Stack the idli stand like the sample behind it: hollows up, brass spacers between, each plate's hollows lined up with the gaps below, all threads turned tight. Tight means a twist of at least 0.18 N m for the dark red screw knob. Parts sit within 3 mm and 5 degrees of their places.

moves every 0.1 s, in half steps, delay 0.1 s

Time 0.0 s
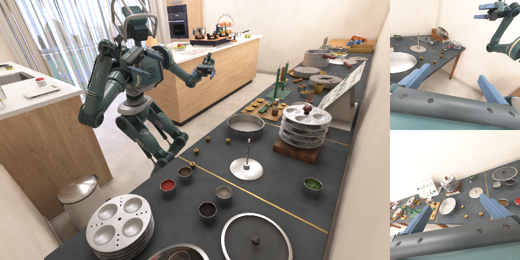C531 R454542453590534474464530412110e374588443 L500582548470520407404493529110e480619645

hold
R500494500 L500496500
R500482500e500482500 L500482500e500482500
R500466500e501468502 L500466500e500464500
R500454500e500454500 L500452500e502454499
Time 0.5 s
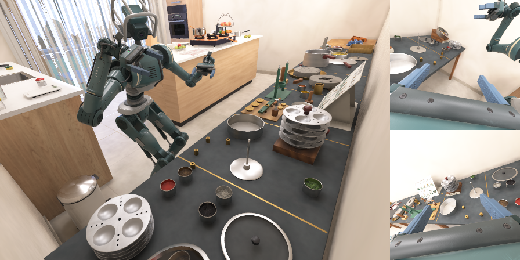C531 R454539453590534474464530412110e374586443 L500579548470520407404493529110e480617645

R500446500e499444496 L500446500e506452498
R500448500e499446496 L500448500e504454499
R500456500e500456500 L500456500e500456500
R500460500e501460502 L500460500e498458501
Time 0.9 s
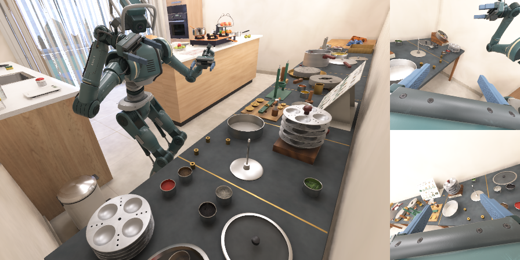C531 R454528453590534474464530412110e374575442 L500569548470520407404493529110e481607645

R500460500e500460500 L500460500e498458501
R500466500e501468504 L500466500e494462502
R500480500e502484506 L500482500e492474502
R500494500
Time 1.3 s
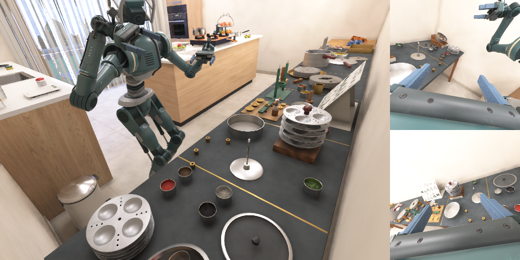C531 R454521453590534474464530412110e374567443 L500561548470520407404493529110e480598645

L500500500
hold
hold
hold
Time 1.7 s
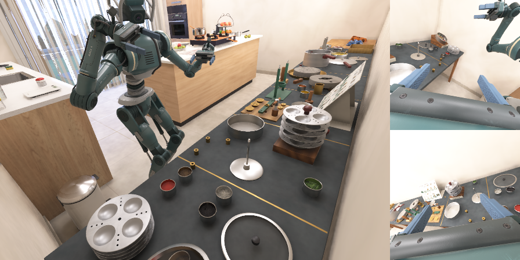C531 R454521453590534474464530412110e374566443 L500561548470520407404493529110e479597645

hold
R503496497503502497500
R508492491506504494500
R512486486512506490500
R517480480516508485500e512502498
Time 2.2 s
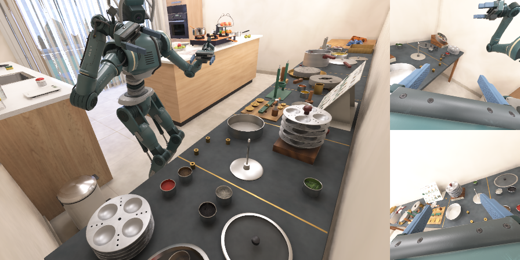C531 R455519452591532474463534414110e374566443 L500561548470520407404493529110e480597645

R522476475521510481500e514504498
R528472469524512476500e514502498
R530468462527512473500e514502498
R535464456531514470500e518502497
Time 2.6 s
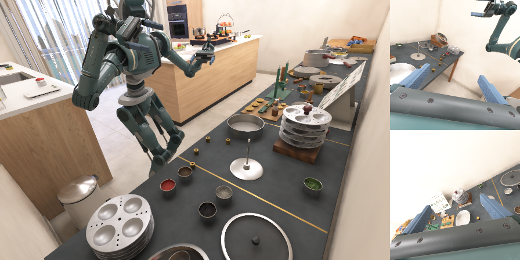C531 R460514446593523471463553424110e377567442 L500561548470520407404493529110e480597645

R537462451534516467500e520500496
R540460446535516464500e520502496
R541460444536514460500e522502497
R545460440535514458500e524502497
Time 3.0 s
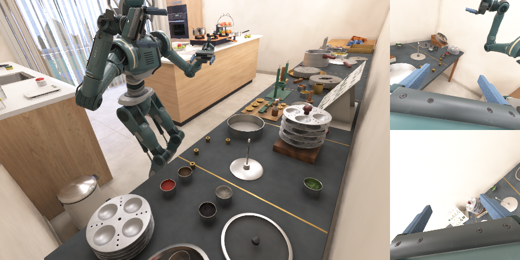C531 R469506435593508464472578445110e381566442 L500561548470520407404493529110e480597645

R547462440535512456500e530500497
R547462440535510456500e528498496
R550466443532508455500e528496496
R551468449528506454500e530494497
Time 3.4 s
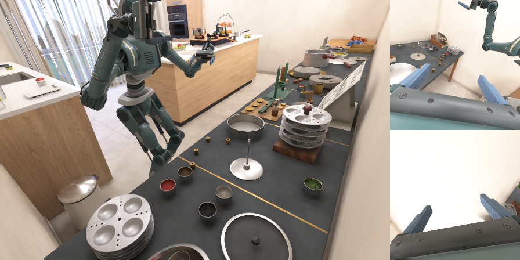C531 R479498422589489456497595469110e386566441 L500561548471520407404493529110e480597645

R556470458522500456500e532494496
R559474467518494457500e532492496
R563480479515490460500e532490496
R567486494510484465500e530486497
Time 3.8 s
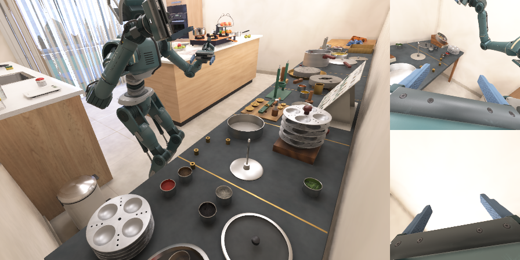C531 R490493414583471453524596483110e393564440 L500561548471520407404493529110e480597645

R571494508504478472500e530484497
R577504520501472477500e530482497
R581518532500466485500e529482498
R584530542497462497500e529476498
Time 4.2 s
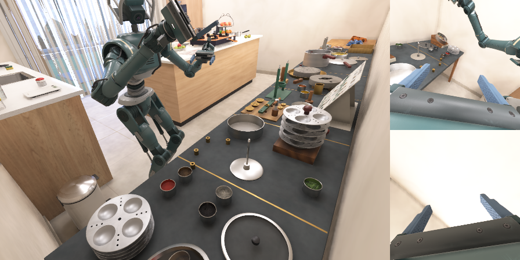C531 R505491415582454464546588493110e400561439 L500561548471520407404493529110e480597645

R579540547490462507500e524472497
R552528541461474516500e508462493
R518506530425490521500e491452490
R501504544407490524500e487452491
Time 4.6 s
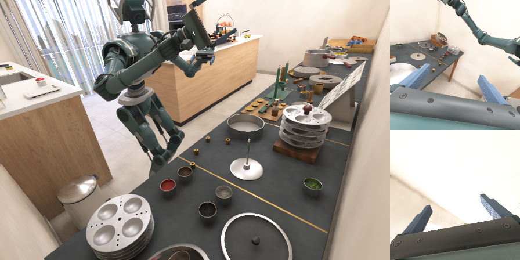C531 R521498425590456496543589486110e405555439 L500561548470520407404493529110e480597645

R510530574416480532500
R518564588432474544500
R513588578443474553500
R501604552449480559500
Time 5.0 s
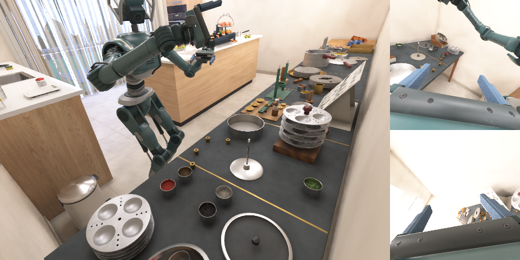C531 R524507440595488528527577442110e403545437 L500561548470520407404493529110e480597645

R488610522454490562500
R478608496458498563500
R465600473462506562500e501466502
R455588455465512559500e497462503
